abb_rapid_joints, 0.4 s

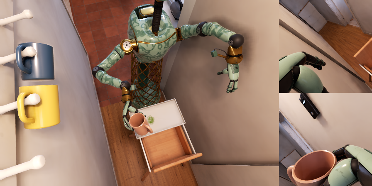R joints 68 67 126 113 18 54 -28, 544 -263 1196, 86 51 -10, 51 -86 -2, 71, tips 12 -3 105, 17 82 106, 2 80 106. L joints 146 2 -1 31 0 -78 -2, 502 184 1282, 0 0 -100, -100 0 0, 81, tips 13 10 103, 18 -89 104, 3 -90 105. Torso joints 734. Camera 717 -322 1974, -37 13 -92, 30 95 2
T_ROB_R: MoveAbsJ [67.5,66.8,126.1,113.5,17.6,54.4,-28.1], vmax, fine, tool0;
T_ROB_R: g_MoveTo 71.3;
T_ROB_R: Set_thumb [12.1,-2.7,105.3];
T_ROB_R: Set_index [17.1,82.4,106.1];
T_ROB_R: Set_middle [2.2,79.8,105.8];
T_ROB_L: MoveAbsJ [146.3,1.7,-0.6,31.1,0.1,-78.1,-1.8], vmax, fine, tool0;
T_ROB_L: g_MoveTo 80.6;
T_ROB_L: Set_thumb [12.7,10.3,103.3];
T_ROB_L: Set_index [17.8,-89.0,104.3];
T_ROB_L: Set_middle [3.5,-89.5,105.3];
Set_torso [734.1];

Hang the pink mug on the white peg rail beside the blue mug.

T_ROB_R: MoveAbsJ [82.1,73.4,124.8,113.7,26.5,60.0,-27.7], vmax, fine, tool0;
T_ROB_R: g_MoveTo 56.1;
T_ROB_R: Set_thumb [15.0,32.0,105.2];
T_ROB_R: Set_index [17.1,63.5,108.1];
T_ROB_R: Set_middle [3.3,64.6,104.5];
T_ROB_L: MoveAbsJ [146.3,1.8,-0.6,31.1,0.1,-78.1,-1.9], vmax, fine, tool0;
